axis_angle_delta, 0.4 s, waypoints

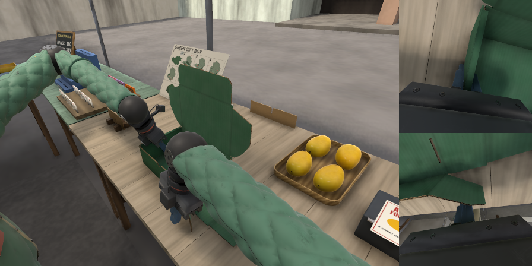R 470 -154 38, -15 16 -98, -3 -99 -16, 0. L 620 136 20, 39 0 -92, -1 -100 0, 9. Base. Camera 298 -484 513, 53 66 -53, 76 -65 -5

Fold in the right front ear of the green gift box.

right position: 6.6 -2.6 -1.2; rotation: 0.35 -0.93 0.00 14.6
left position: 0.3 -0.1 -1.3; rotation: -0.07 -1.00 0.04 2.2; gripper: 0.0
base: 0.0 0.0 0.0
